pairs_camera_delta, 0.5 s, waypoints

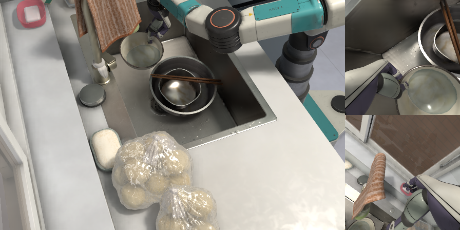R -177 -420 1086, 2 59 81, -93 29 -20, 93, tips 15 -10 122, 21 103 119, 4 105 123, -13 105 119, -28 101 98. L -80 -268 1463, -56 69 46, -64 -2 -77, 0, tips 20 -48 120, 20 -63 123, 4 -54 122, -11 -49 117, -27 -57 107. Camera 1145, -1 -59 -81

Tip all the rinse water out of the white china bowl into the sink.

R: position x=-1 y=-1 z=+1 rotation rx=+0.0 ry=+0.1 rz=+0.1 | L: position x=+2 y=-9 z=-7 rotation rx=-0.8 ry=-0.1 rz=-0.1 thumb thumb_x=-1 thumb_y=-34 thumb_z=-26 index index_x=-1 index_y=+30 index_z=-12 middle middle_x=+1 middle_y=+10 middle_z=-5 ring ring_x=+0 ring_y=+0 ring_z=+0 little little_x=+0 little_y=+0 little_z=+0
